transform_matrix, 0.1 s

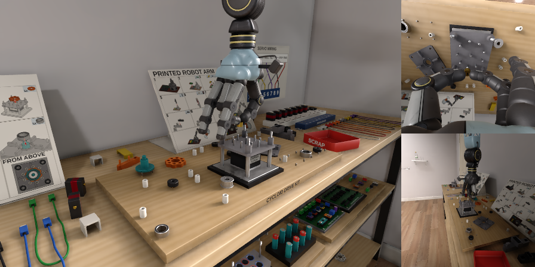R 520 311 143, 0 0 -100, -12 99 0, 7, tips 0 -17 158, 30 97 176, 0 13 160, -30 97 176. Camera 73 726 293, 80 -53 -29, -55 -83 -1
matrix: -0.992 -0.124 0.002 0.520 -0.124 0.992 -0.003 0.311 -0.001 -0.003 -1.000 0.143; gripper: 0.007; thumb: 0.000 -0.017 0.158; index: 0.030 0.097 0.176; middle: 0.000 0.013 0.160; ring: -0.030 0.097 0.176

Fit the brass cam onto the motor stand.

matrix: -0.882 -0.470 -0.001 0.504 -0.470 0.882 0.002 0.312 0.000 0.002 -1.000 0.143; gripper: 0.000; thumb: 0.000 -0.009 0.153; index: 0.030 0.096 0.176; middle: 0.000 -0.001 0.153; ring: -0.030 0.096 0.176
